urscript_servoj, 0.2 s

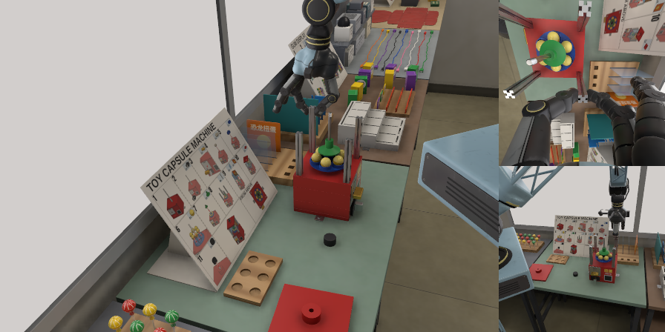R joints 19 49 44 106 -49 41 5, 706 168 259, 6 5 -100, 67 74 8, 9, tips 0 -16 175, 30 94 177, 0 16 178, -30 94 176. Torso joints 694. Camera -342 672 785, 82 -24 -52, -32 -94 -7
servoj([0.3236, 0.8570, 0.7701, 1.8507, -0.8630, 0.7177, 0.0842])
rq_move(241)
set_thumb([0.000, -0.016, 0.175])
set_index([0.030, 0.094, 0.177])
set_middle([0.000, 0.016, 0.178])
set_ring([-0.030, 0.094, 0.176])
set_torso([0.694])

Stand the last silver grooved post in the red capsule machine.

servoj([0.3164, 0.8717, 0.7548, 1.8533, -0.8805, 0.7009, 0.0962])
rq_move(255)
set_thumb([0.000, 0.007, 0.163])
set_index([0.030, 0.095, 0.176])
set_middle([0.000, -0.022, 0.156])
